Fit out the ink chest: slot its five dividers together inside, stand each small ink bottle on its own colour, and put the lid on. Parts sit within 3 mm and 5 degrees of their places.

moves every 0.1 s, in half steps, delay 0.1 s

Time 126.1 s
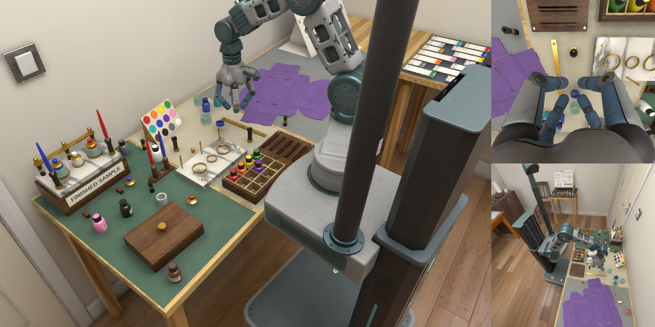C542 R482677526501600499401501488030t500475657i525500657m500525657r475500657e533577490

R460502598
R460502600
R460502598
R460508598
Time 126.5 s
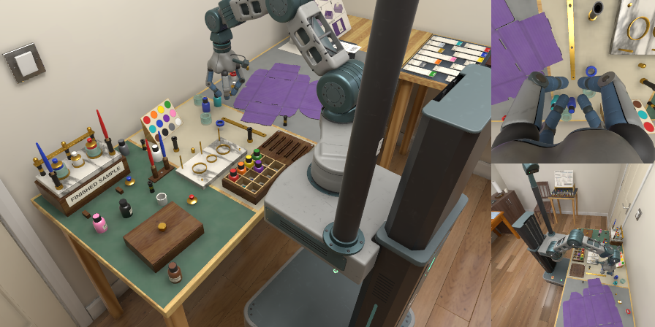C542 R474677547501600499401501488030t500475657i525500657m500525657r475500657e522586502

R460516594
R463530585
R469538569
R481540544
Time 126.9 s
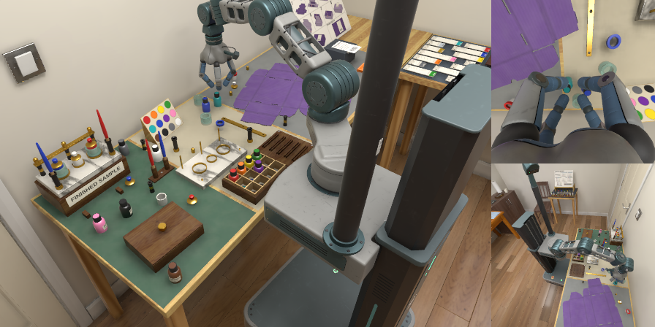C542 R466681567501600499401501488031t500475657i525500657m500525657r475500657e511601514

R490536521
R495526508
R498516502
R498510500
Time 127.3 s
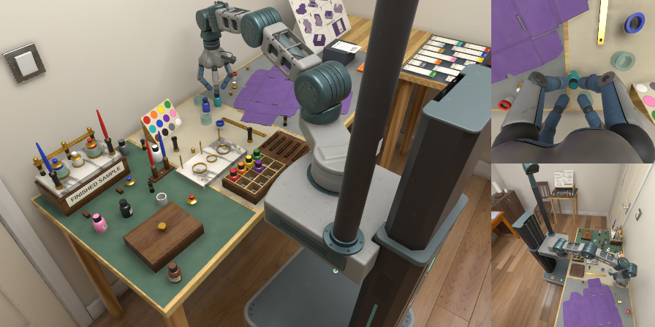C542 R463688574501600499401501488031t500475657i525500657m500525657r475500657e506610518

R500506500
hold
hold
hold
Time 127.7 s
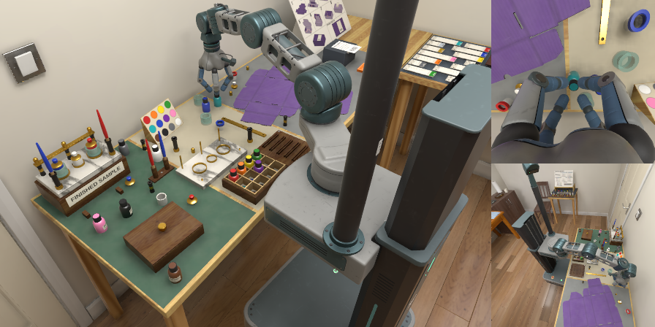C542 R463690574501600500401501488031t500475657i525500657m500525657r475500657e506610518

R500506498e504506500
R500514498500498502500e508508503
R500520498e506508503
R500524498t500505500i496500500m500495500r505500500
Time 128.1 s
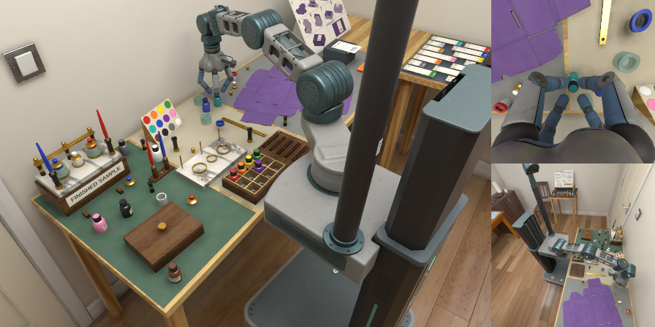C542 R463692574500600500401500487031t500475657i525500657m500525657r475500657e507611518

R498522500
R500518502t500505500i496500500m500495500r505500500
Rt500505500i496500500m500495500r505500500
R500504498t500505500i496500500m500495500r505500500
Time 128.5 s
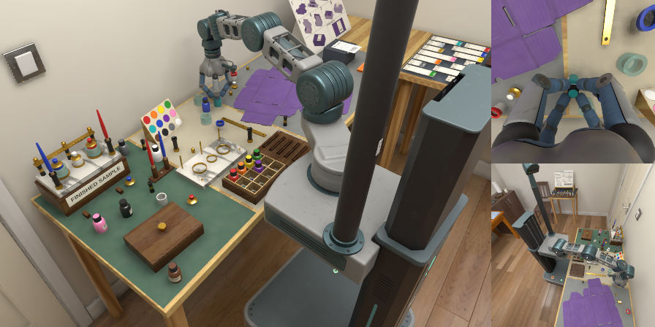C542 R463696574500600500401500487020t500481657i521500657m500520657r480500658e507613519

Rt500499500i496500500m500499500r505500500
Rt500503498i496500498m500494497r505500497
R500502500t500509495i488500493m500486492r513500492
Rt500515493i480500489m500479488r521500488
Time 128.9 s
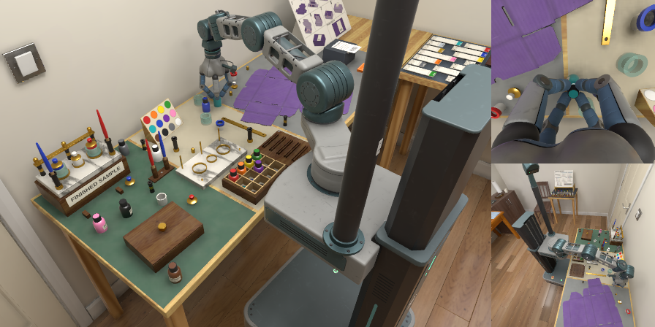C542 R463696573500600500401500487017t500482657i519500657m500518658r483500658e507613519

R500498500t500515492i479500488m500478487r522500487
R500484500r521500488
R500464500t500514493
R502440496
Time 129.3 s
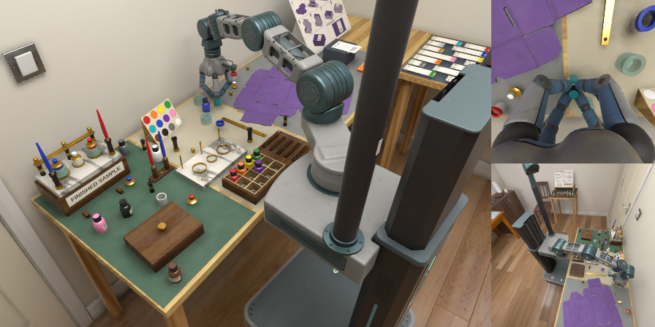C542 R463694573500600500401500487015t500483657i518500657m500517657r484500657e507613519

R503424486
R507414467
R512414445
R518426423e545424450
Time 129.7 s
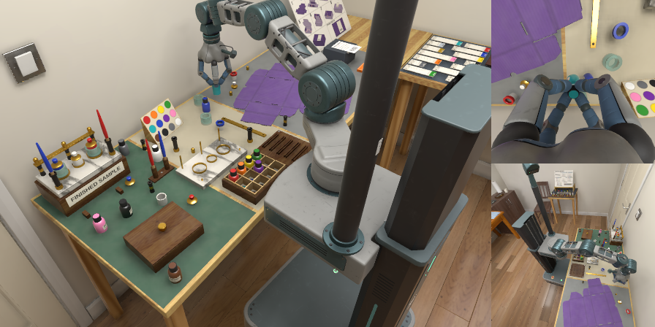C542 R464678568500600500401500487015t500483657i518500656m500517657r484500657e509603515

R521444410
R524460400
R523472394
R523480392
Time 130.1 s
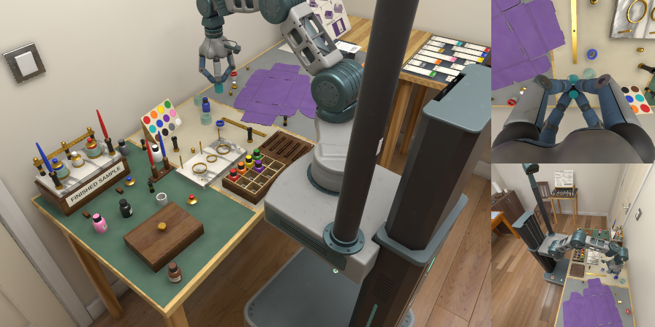C542 R468667549499600501401499487015t500483657i518500656m500517657r484500657e519587503

R525488392
R525494390
R525498390
R525500392
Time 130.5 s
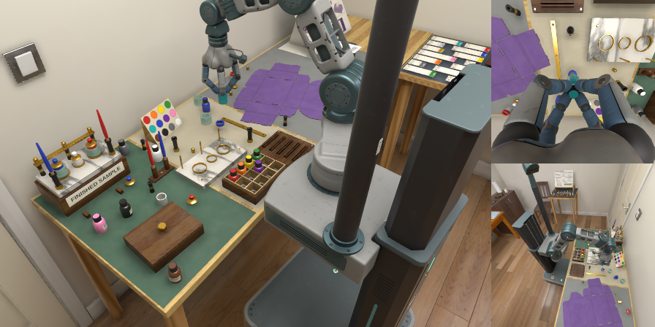C542 R474665526499600501401499487015t500483657i518500656m500517657r484500657e530576490

R525502392
R523502390
R523502390
R525502392
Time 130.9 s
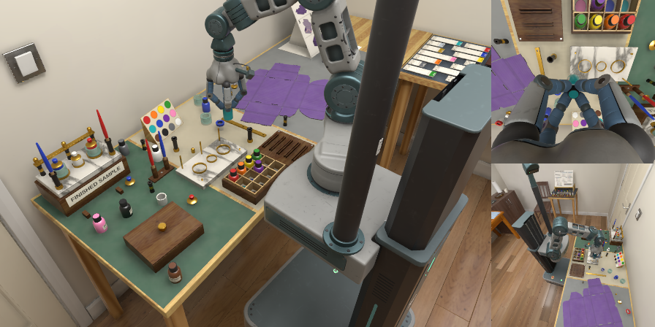C542 R479665502499600501401499487015t500483657i518500656m500517657r484500657e539569479

R525504394
R523504392
R523504392
R523508392e523498476
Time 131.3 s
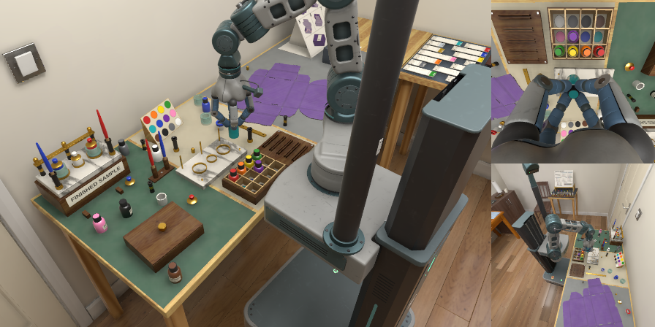C542 R484666479499600501401499488015t500483657i518500656m500517657r484500657e546566471

R523516396e514502477
R522526404
R516538419
R509542447
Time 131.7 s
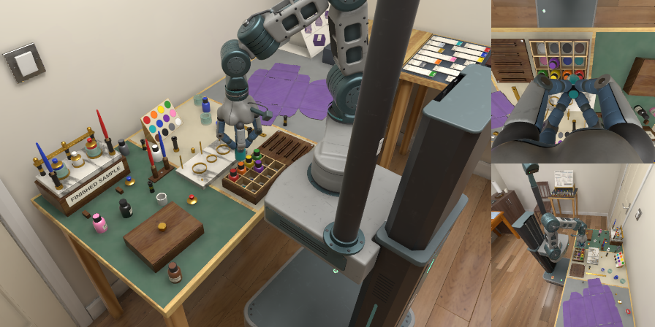C542 R489670458499600501401499487015t500483657i518500656m500517657r484500657e549566466

R507538473
R503528490
R500518498
R500510500
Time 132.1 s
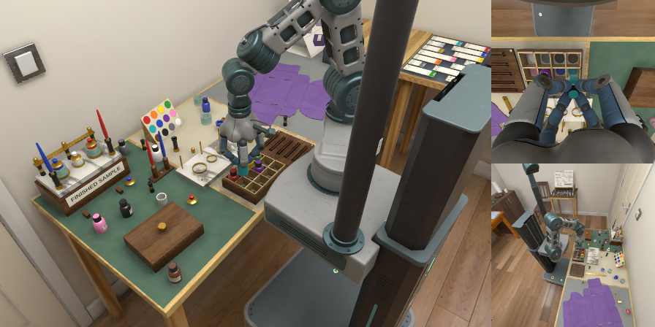C542 R490678452500600500401500487015t500483657i518500656m500517657r484500657e545566464

R500506500
hold
hold
hold
R500506502
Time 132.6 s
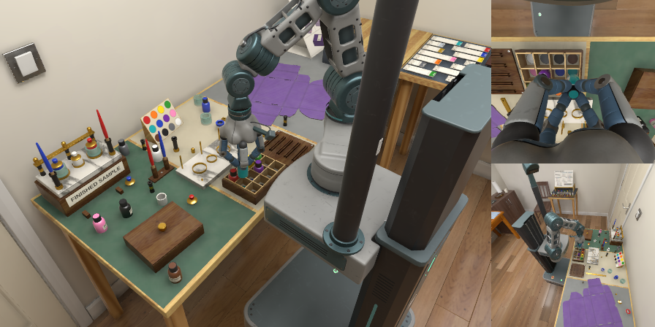C542 R490679452500600500401500487015t500483657i518500656m500517657r484500657e544567464

R500514504500502500500
R500524502
R500532500
R500536500
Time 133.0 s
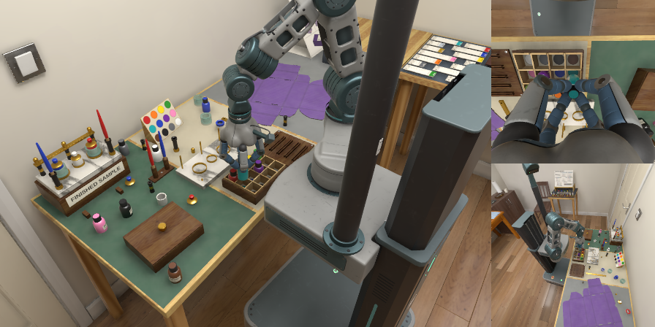C542 R490683453500600500401500488015t500483657i518500656m500517657r484500657e542567464

R500538500
R500536500
R500532500
R500526500
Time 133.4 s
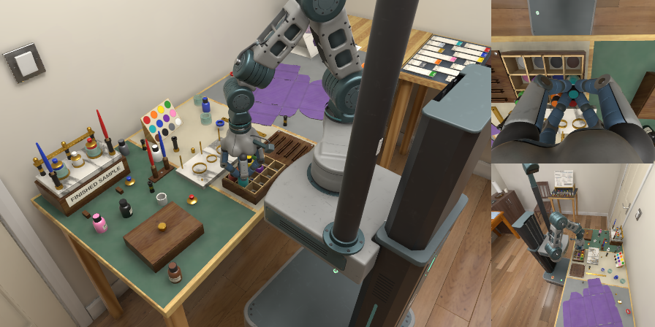C542 R490691453500600500401500488015t500483657i518500656m500517657r484500657e536570463

R500520500
R500512500
R500508500t500510495i484500491m500484491r516500491
R500504500t500503498i494500497m500494497r506500497
